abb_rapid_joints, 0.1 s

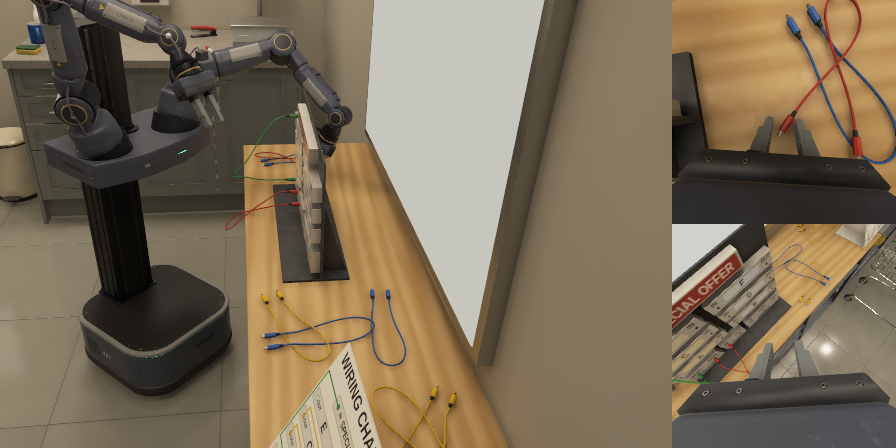R joints -41 15 -17 105 -42 41 48, 509 -103 377, 58 0 -81, 0 -100 0, 30. L joints 51 63 30 69 -46 78 -161, 410 442 18, -40 -20 -89, -45 89 0, 30. Torso joints 583. Base. Camera 1605 -1118 950, -49 71 -51, 81 58 4
T_ROB_R: MoveAbsJ [-41.3,15.4,-16.6,105.4,-42.1,40.7,47.7], vmax, fine, tool0;
T_ROB_R: g_MoveTo 30.4;
T_ROB_L: MoveAbsJ [51.1,63.1,30.3,68.7,-46.2,77.9,-160.7], vmax, fine, tool0;
T_ROB_L: g_MoveTo 30.5;
Set_torso [582.7];
Set_base [0.0,0.0,0.0];

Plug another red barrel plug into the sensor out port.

T_ROB_R: MoveAbsJ [-41.3,15.8,-16.4,105.1,-41.6,41.1,47.5], vmax, fine, tool0;
T_ROB_L: MoveAbsJ [51.5,59.3,31.2,71.4,-44.2,79.2,-159.1], vmax, fine, tool0;
Set_base [0.1,0.1,0.0];
